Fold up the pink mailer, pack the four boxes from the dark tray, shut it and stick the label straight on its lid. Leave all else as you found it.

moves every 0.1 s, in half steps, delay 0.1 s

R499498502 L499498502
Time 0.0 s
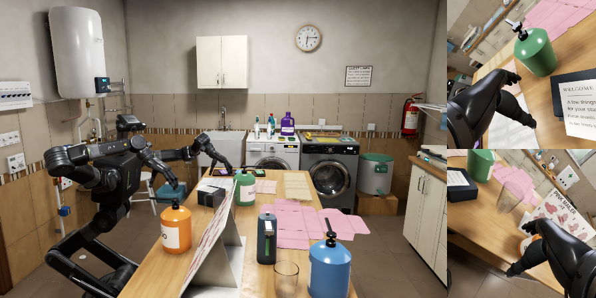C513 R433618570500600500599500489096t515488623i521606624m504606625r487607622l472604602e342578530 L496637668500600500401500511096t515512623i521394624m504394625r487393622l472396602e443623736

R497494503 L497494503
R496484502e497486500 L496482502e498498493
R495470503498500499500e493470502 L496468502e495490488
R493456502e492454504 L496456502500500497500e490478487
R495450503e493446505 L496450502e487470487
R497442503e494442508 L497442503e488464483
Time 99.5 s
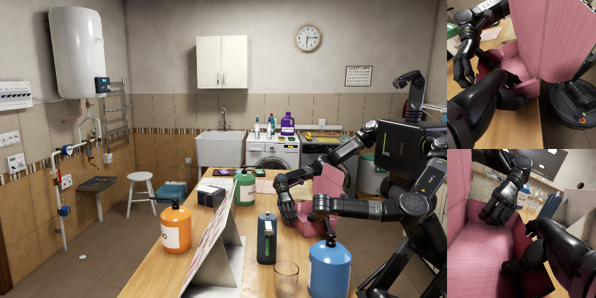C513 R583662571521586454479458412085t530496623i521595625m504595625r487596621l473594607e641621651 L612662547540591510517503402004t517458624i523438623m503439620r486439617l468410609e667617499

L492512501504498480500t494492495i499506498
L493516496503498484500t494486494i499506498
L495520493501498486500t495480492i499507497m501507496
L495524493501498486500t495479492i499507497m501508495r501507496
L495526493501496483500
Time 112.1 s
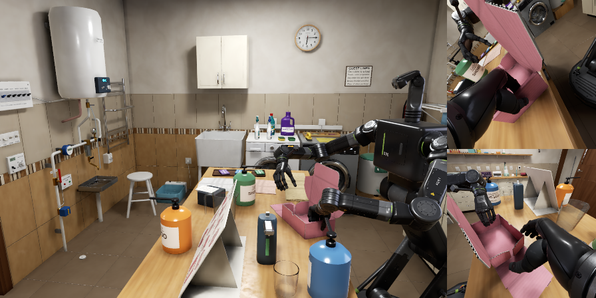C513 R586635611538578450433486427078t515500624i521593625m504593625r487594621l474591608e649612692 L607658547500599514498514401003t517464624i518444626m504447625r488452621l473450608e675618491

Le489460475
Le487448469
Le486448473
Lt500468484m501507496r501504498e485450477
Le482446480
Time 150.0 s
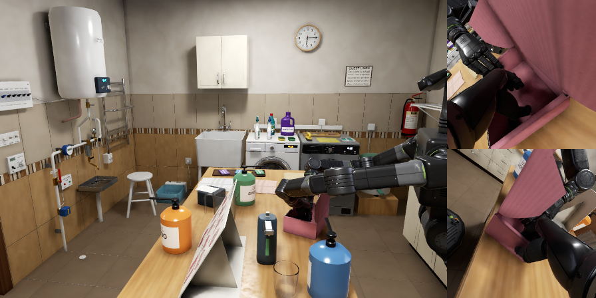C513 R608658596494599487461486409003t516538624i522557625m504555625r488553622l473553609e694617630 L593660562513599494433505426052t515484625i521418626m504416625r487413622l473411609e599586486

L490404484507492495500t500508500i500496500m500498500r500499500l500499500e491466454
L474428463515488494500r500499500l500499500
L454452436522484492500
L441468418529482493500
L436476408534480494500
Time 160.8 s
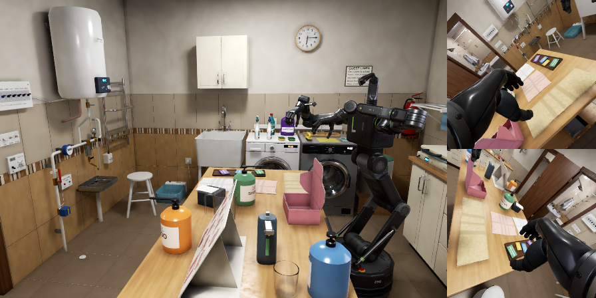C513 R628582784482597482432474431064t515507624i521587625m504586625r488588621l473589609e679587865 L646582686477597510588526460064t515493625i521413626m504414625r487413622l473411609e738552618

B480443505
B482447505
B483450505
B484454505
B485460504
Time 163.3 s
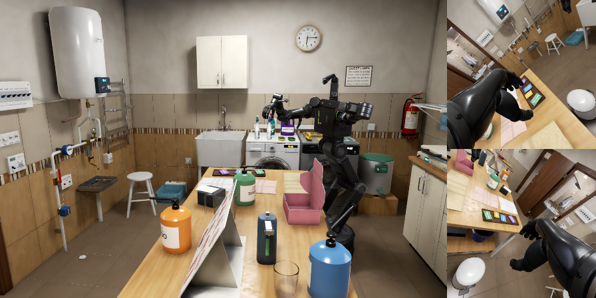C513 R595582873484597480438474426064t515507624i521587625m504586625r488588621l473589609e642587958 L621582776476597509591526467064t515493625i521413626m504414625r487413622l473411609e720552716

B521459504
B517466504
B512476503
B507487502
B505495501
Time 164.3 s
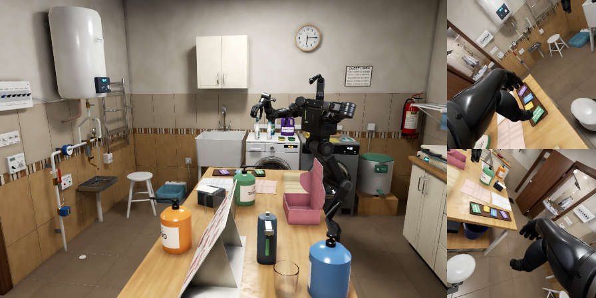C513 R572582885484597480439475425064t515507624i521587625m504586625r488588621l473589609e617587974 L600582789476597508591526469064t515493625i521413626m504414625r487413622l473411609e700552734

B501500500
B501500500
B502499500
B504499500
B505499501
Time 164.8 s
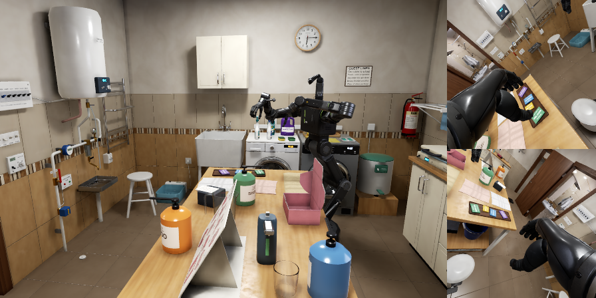C513 R573582885483597480439474425064t515507624i521587625m504586625r488588621l473589609e615587974 L601582789475596508591526469064t515493625i521413626m504414625r487413622l473411609e698552734

B506498501
B507498501
B507498500
B507498501
B508498501
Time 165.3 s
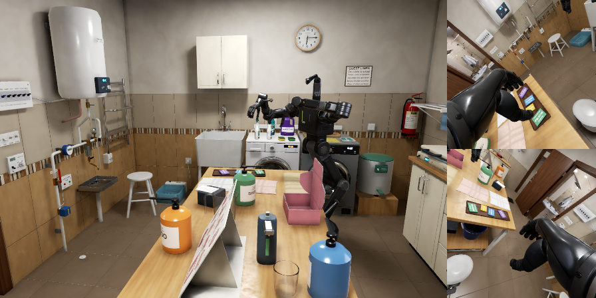C513 R568582885484597480439474425064t515507624i521587625m504586625r488588621l473589609e611587974 L596582789476597508591526469064t515493625i521413626m504414625r487413622l473411609e695552734

B509498501
B509497500
B510497501
B510497501
B510497501
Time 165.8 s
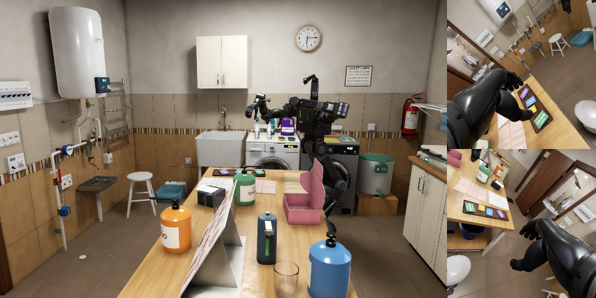C513 R563582885484597480440474424064t515507624i521587625m504586625r488588621l473589609e606587973 L591582789476597508592526469064t515493625i521413626m504414625r487413622l473411609e691552734

B510497501
B511497501
B511497501
B511497501
B510497501
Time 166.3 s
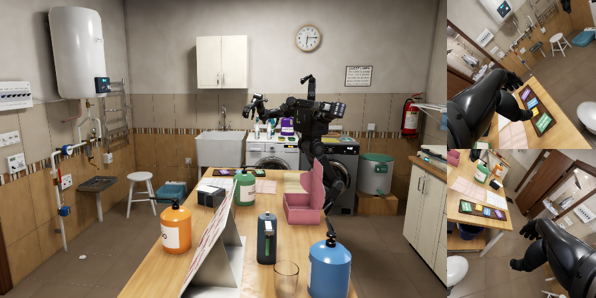C513 R557582884484597480440474424064t515507624i521587625m504586625r488588621l473589609e600587973 L586582788476597508592526469064t515493625i521413626m504414625r487413622l473411609e685552734

B510497501
B510497501
B509498501
B509498501
B508498501
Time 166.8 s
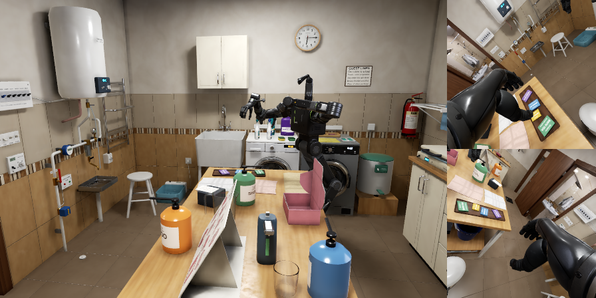C513 R551582884484597480440474424064t515507624i521587625m504586625r488588621l473589609e594587973 L580582788476597508592526470064t515493625i521413626m504414625r487413622l473411609e680552734

B508497501
B507498500
B506498500
B506498501
B505498501
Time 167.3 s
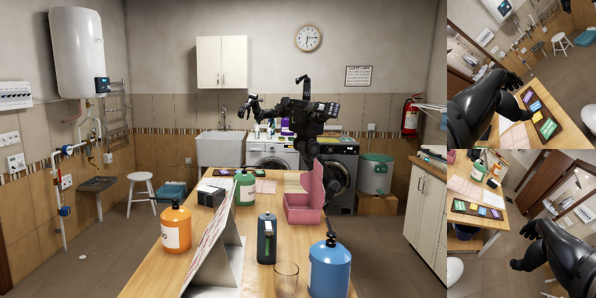C513 R547582883484597480440474424064t515507624i521587625m504586625r488588621l473589609e590587972 L576582788476597508592526470064t515493625i521413626m504414625r487413622l473411609e676552734

B504499500
B503500500
B502500500
B501500500
hold
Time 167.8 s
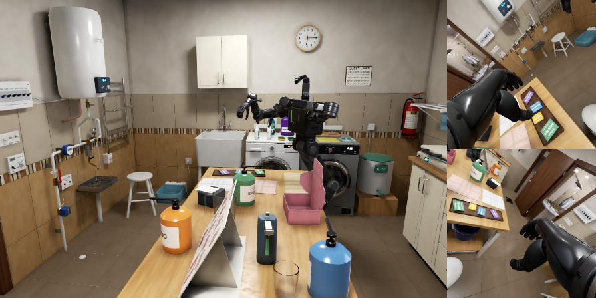C513 R545582883484597480440474424064t515507624i521587625m504586625r488588621l473589609e587587972 L575582787476597508592526470064t515493625i521413626m504414625r487413622l473411609e674552734

hold
hold
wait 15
B500500494
B499500481
B498500464
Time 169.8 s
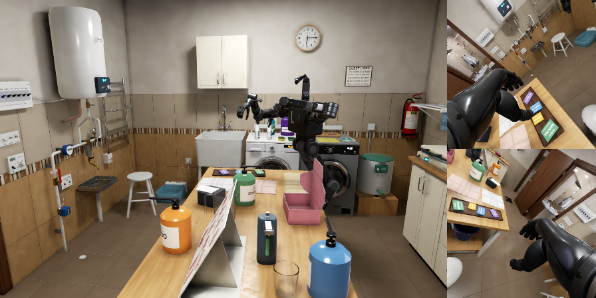C513 R546582884484597480440474425064t515507624i521587625m504586625r488588621l473589609e588587973 L574582788476597508591526469064t515493625i521413626m504414625r487413622l473411609e674552734

B497500449
B497500438
B497500432
B497500431
B497500437
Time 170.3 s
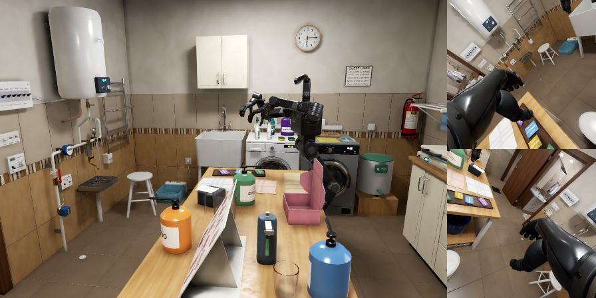C513 R553582910480597484425474439064t515507624i521587625m504586625r488588621l473589609e610587986 L561582810478597513583526450064t515493625i521413626m504414625r487413622l473411609e649552736

B497500445
B498500459
B499500475
hold
hold
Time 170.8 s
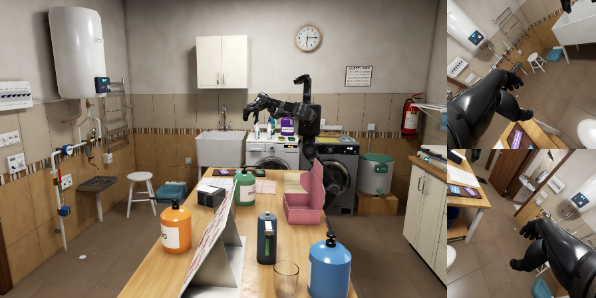C513 R562582928478597487417474451064t515507624i521587625m504586625r488587621l473589609e634587995 L555582828480597516574526438064t515493625i521413626m504414625r487413622l473411609e627552741

hold
hold
hold
hold
Le496512499
Le491526498
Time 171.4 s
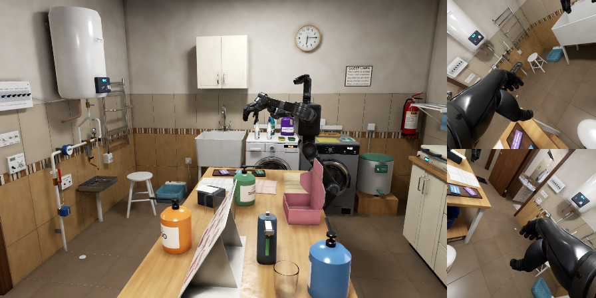C513 R562582927478597487417474451064t515507624i521587625m504586625r488588621l473589609e634587995 L554582828480597516574526438064t515493625i521413626m504414625r487413622l473411609e627552741

Le487540497
Le484540500
Le487536500
Le485538503
Le483540504
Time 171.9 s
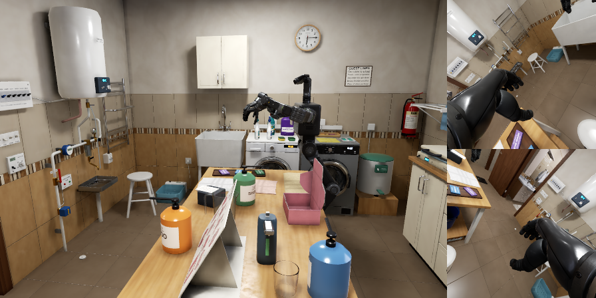C513 R562582927478597487417474451064t515507624i521587625m504586625r488588621l473589609e634587995 L554582827480597516574526438064t515493625i521413626m504414625r487413622l473411609e624560741

Le483540504
Le485536506
Re497502497 Le484540507
Le483540512
Le483542512
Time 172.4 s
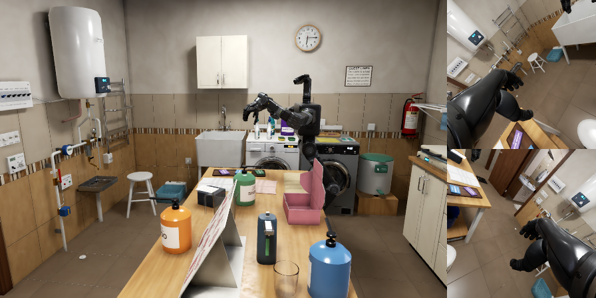C513 R562582927478597487417475451064t515507624i521587625m504586625r488588621l473589609e634587995 L554582827480597516574526438064t515493625i521413626m504414625r487413622l473411609e621570742

Le480548515
Le475554521
Le475554524
Le474552528
Le473556532
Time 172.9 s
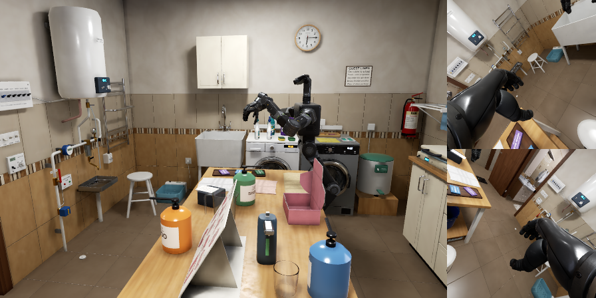C513 R562582927478597487417474451064t515507624i521587625m504586625r488588621l473589609e633588995 L554582827480597516574526438064t515493625i521413626m504414625r487413622l473411609e616582746

Le471560541
Le470560546
Le476548542
hold
hold
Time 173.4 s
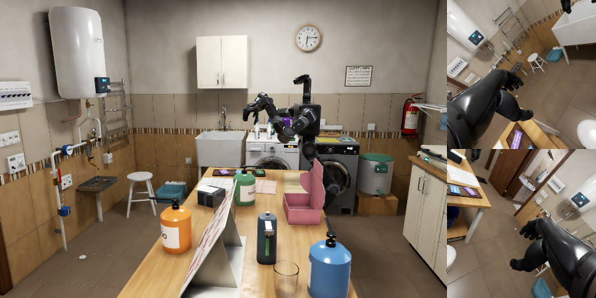C513 R562582927478597487417474451064t515507624i521587625m504586625r488588621l473589609e634587995 L554582828480597517574526438064t515493625i521413626m504414625r487413622l473411609e609597756

hold
L488516467497494487500t500502500i500498500m500498500r500499500l500498499
L472536433495488475500
L463550410495484468500r500499500
L463554407496482471500
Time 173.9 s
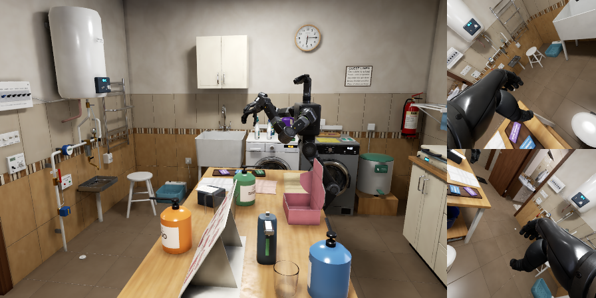C513 R562582928478597487417474451064t515507624i521587625m504586625r488588621l473589609e634587995 L551587819490599513580516442067t515494625i521412626m504412625r487412622l473412610e610597755

L464556408496482476500
L466560410498482483500
L471564416499482492500
L472570420500482497500
L474576422497482500500
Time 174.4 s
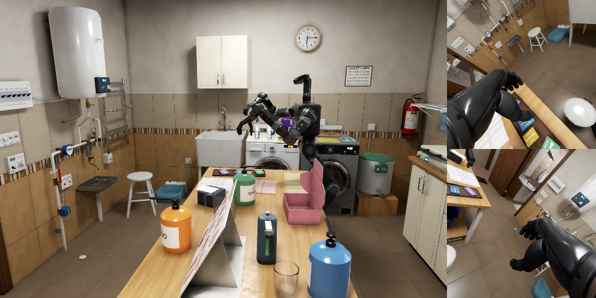C513 R562582927478597487417474451064t515507624i521587625m504586625r488588621l473589609e634587995 L543603797504599512589502455068t515494625i521412626m504412625r487412622l474413610e617598750

L473576426499484502500
L474580427499484502500
L475582430500484500500
L476584431499484502500
L477584434499486502500
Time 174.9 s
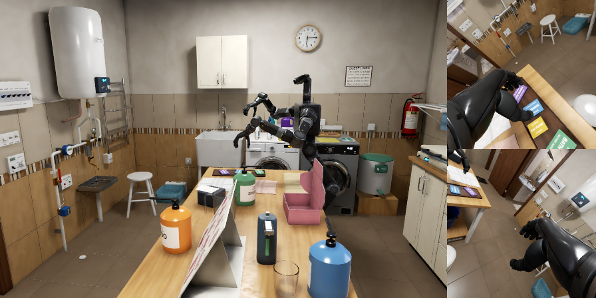C513 R562582927478597487417474451064t515507624i521587625m504586625r488588621l473589609e634587995 L536623779503599513595501468068t515494625i521412626m504412625r487412622l474413610e626602746

L477586434499486502500
L477584437500486500500
L484572450500488500500
L490556465499492502500
L496532483499496502500
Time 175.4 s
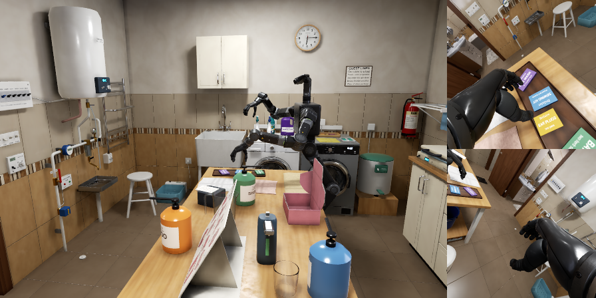C513 R562582927478597487417474451064t515507624i521587625m504586625r488588621l473589609e634587995 L530644764502599513598501478068t515494625i521412626m504412625r487412622l474413610e629608747

L499514494
hold
L502498504
hold
hold
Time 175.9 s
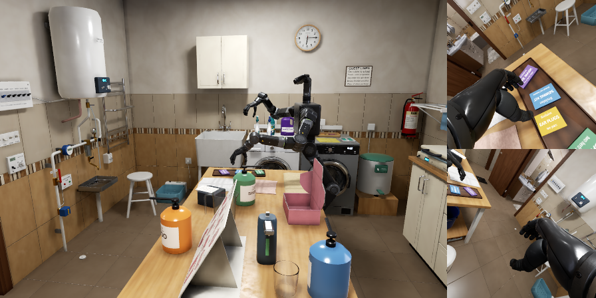C513 R562582927478597487417474451064t515507624i521587625m504586625r488588621l473589609e634587995 L529647762501599513598502479068t515494625i521412626m504412625r487412622l474413610e629609748

hold
hold
hold
L502496501
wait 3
L498522527500502500500
L496546549500504500500
L497562554
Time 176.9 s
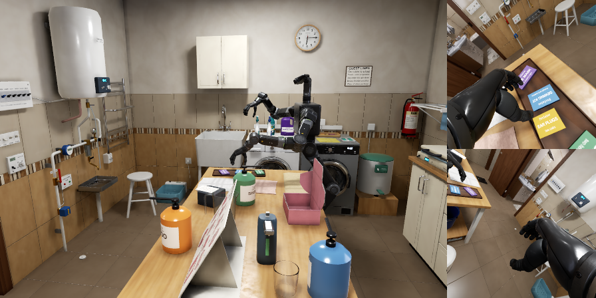C513 R562582927478597487417474451064t515507624i521587625m504586625r488588621l473589609e634587995 L529650766501599513598502479068t515494625i521412626m504412625r487412622l474413610e629610749

L498558537500502500500
L501552521500502500500
L498540509
L495530503
L489524504
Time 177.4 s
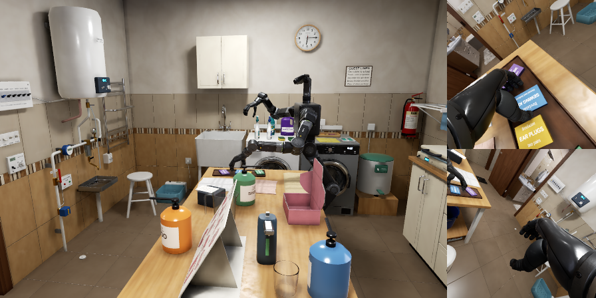C513 R562582927478597487417474451064t515507624i521587625m504586625r488588621l473589609e634587995 L528663772502599513597501477068t515494625i521412626m504412625r487412622l474413610e628616753

L490512502
hold
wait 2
Lt500499500i500502500m500503500r500503500l499499500
Lt500497500i500504500m500505500r500505500l499501500
Lm500505500r500505500
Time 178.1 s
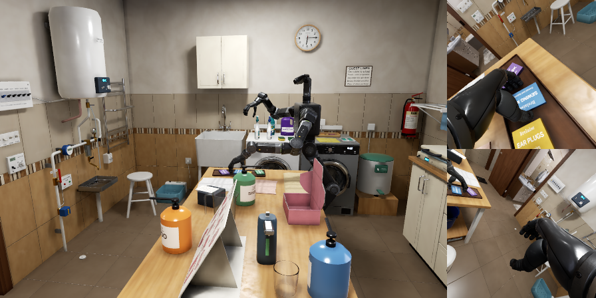C513 R562582927478597487417474451064t515507624i521587625m504586625r488588621l473589609e634587995 L526665773501599513597502477068t515495625i521412626m504412625r487412622l474413610e626618756

Lt500497500i500504500m500505500r500505500l499502499
Lt500497500i500504500m500505500r500505500l500503499
Lt500497500i500504500m500505500r500505500l500503500
Lt500497500i500505500m500505500r500505500l500505500
Lt500496500i500505500m500505500r500505500l500505500
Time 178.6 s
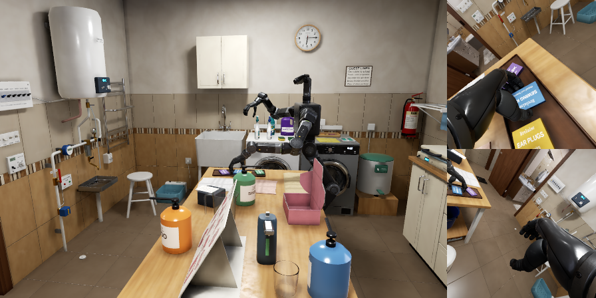C513 R562582927478597487417474451064t515507624i521587625m504586625r488588621l473589609e634587995 L526665773501599513597502477057t515491625i521418626m504420625r487419622l473416609e626618756

Lt500501500i500505500m500502500r500505500
Li500506500m500499500r501500500l500504500
Li500506500m500499500r500499500l500505500
Lt499498500i500501500m500501500r500501500l500505500
Lt500491499i500503499m500503499r500501500
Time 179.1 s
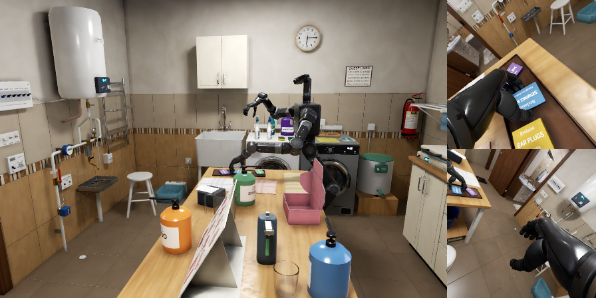C513 R562582927478597487417474451064t515507624i521587625m504586625r488588621l473589609e634587995 L526665773501599513597502477054t516492625i521425626m504422626r488423622l473424609e626618756

Lt501485499i500505499m500505499r500502500
Lt501484499i500507499r500502500
Lt501484498i500510498m500506499l500501500
Lr500503499l500503500
hold
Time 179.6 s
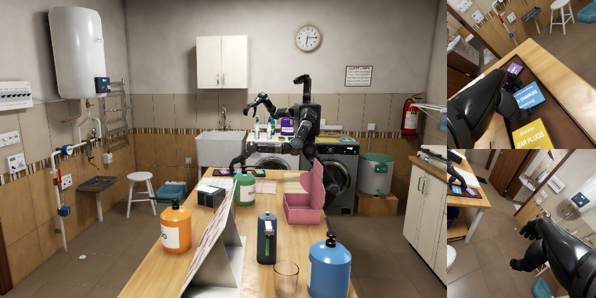C513 R562582927478597487417474451064t515507624i521587625m504586625r488588621l473589609e634587995 L526665773501599513597502477050t516489625i521424626m504424625r487424622l473427609e626618756

hold
L503474500
L500450500500498500500
L480448499499486502500
L462466499500474500500
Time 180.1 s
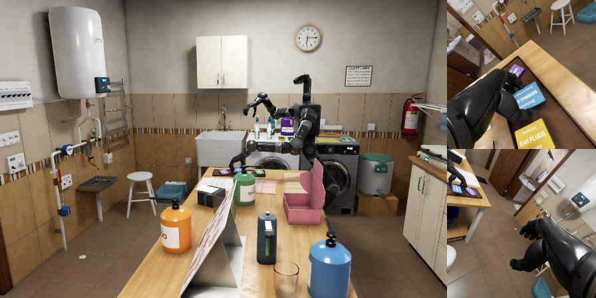C513 R562582927478597487417474451064t515507624i521587625m504586625r488588621l473589609e634587995 L526663772501599513597502477050t516490624i521425625m504425625r487425621l473430609e626616754

L449482499500466500500
L443488500500464500500
L440496497500462500500
L439500496500462500500
L439504496499462502500
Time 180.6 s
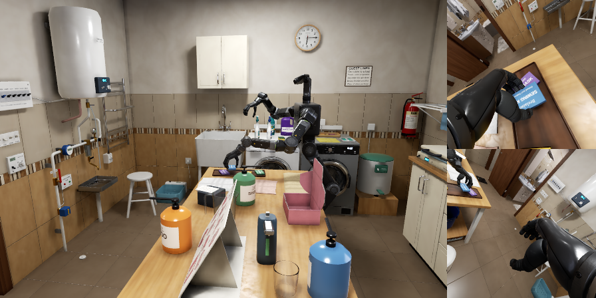C513 R562582927478597487417474451064t515507624i521587625m504586625r488588621l473589609e634587995 L513656772498599513600501504050t516490624i521425625m504425625r487425621l473430609e616615761

L440508497497464500500t499484499
L458514497497474500500
L480518499499486502500
L496520499
L501518498
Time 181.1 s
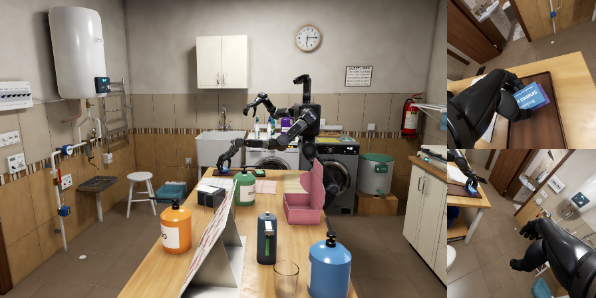C513 R562582927478597487417474451064t515507624i521587625m504586625r488588621l473589609e634587995 L501659771496599512596501528050t516490624i521425625m504425625r487425621l473430609e606613771

L501510498
hold
hold
L502498501
hold
Lt500492500i500504500m500502500r500501500
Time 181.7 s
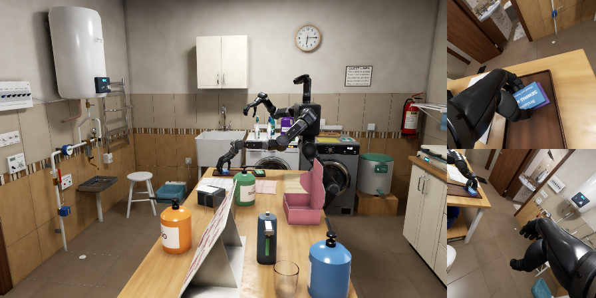C513 R562582927478597487417474451064t515507624i521587625m504586625r488588621l473589609e634587995 L501662771495599511596502529050t516490624i521425625m504425625r487425621l473430609e606614772

Lt501500500i500501500m500501500r500501500
Lt500501500i500499500m500499500r500499500l500499500
Lt500501500i500498500m500498500r500498500l500498500
Lt500501500i500498500m500497500r500497500l500497500
Lt500502500i500497500m500497500r500497500l500496500
Lt499507500i500490500m500489500r500489500l500487500
Lt499505500i500489500m500489500r500489500l500483500
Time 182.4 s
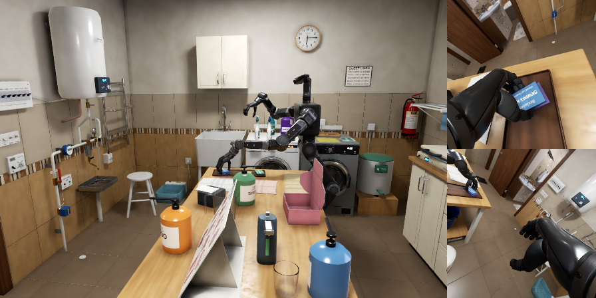C513 R562582927478597487417474451064t515507624i521587625m504586625r488588621l473589609e634587995 L501663771495599511596502529056t516493624i521423625m504422625r487422621l473427609e606614772

Lt499502500r500491500l500486499
Lt500498500
hold
Ll499497499
L503482500
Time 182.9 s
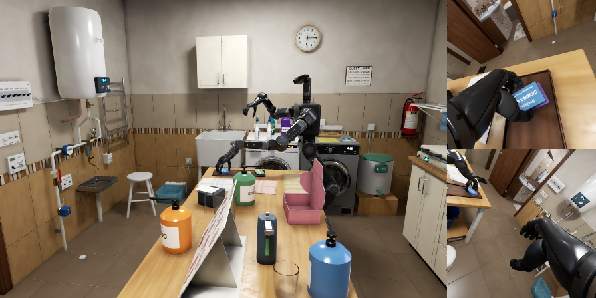C513 R562582927478597487417474451064t515507624i521587625m504586625r488588621l473589609e634587995 L501663771495599511596502529069t515496625i521412625m504411625r487411621l474413610e606614772

L503456500
L518432497500502500500
L543418492500504500500
L570422487500506500500
L587430486500508500500
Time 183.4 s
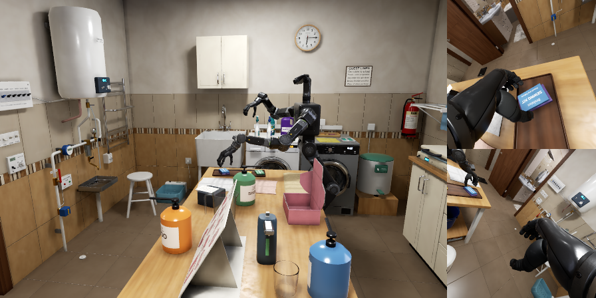C513 R562582927478597487417474451064t515507624i521587625m504586625r488588621l473589609e634587995 L506649770495599511596502528069t515495625i521412625m504411625r487411621l473411609e609613767

L598444485501508498500
L604458484501508498500
L608476482501510498500e594478427
L612494481501510498500
L609506481501510498500
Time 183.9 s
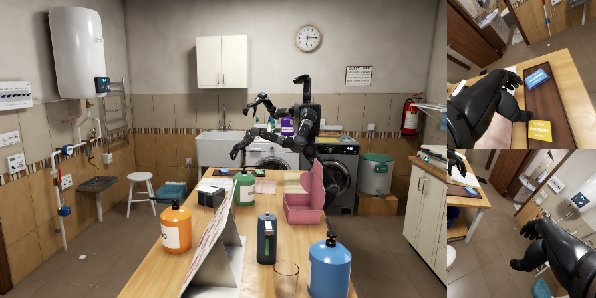C513 R562582927478597487417474451064t515507624i521587625m504586625r488588621l473589609e634587995 L528639766495599511598503522069t515495625i521412625m504411625r487411621l473411609e629611749

L601510484501508498500e599448442
L591512487501508498500e589432449
L584514489501508498500e582454466
L580516491501508498500e580502491
L577518488500508497500e577532507
